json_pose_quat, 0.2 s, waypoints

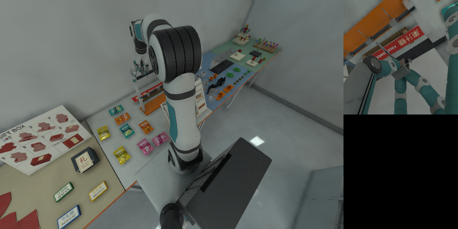R 613 -179 407, 24 -2 -97, 97 0 24, 13, tips 0 -15 147, 90 -30 145, 8 11 146, -8 11 146, -89 -29 145. Base. Camera -5 137 864, 42 -39 -82, -68 -73 0
{"arm": {"position": [0.613, -0.179, 0.407], "rotation": [0.092, 0.701, 0.703, 0.081], "gripper": 0.013, "thumb": [0.000, -0.015, 0.147], "index": [0.090, -0.030, 0.145], "middle": [0.008, 0.011, 0.146], "ring": [-0.008, 0.011, 0.146], "little": [-0.089, -0.029, 0.145]}, "base": [0.000, 0.000, 0.000]}

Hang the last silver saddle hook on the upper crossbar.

{"arm": {"position": [0.620, -0.179, 0.404], "rotation": [0.092, 0.700, 0.703, 0.079], "gripper": 0.000, "thumb": [-0.001, -0.006, 0.142], "index": [0.089, -0.030, 0.145], "middle": [0.011, 0.006, 0.144], "ring": [-0.010, 0.006, 0.144], "little": [-0.090, -0.029, 0.145]}, "base": [0.000, 0.001, 0.000]}
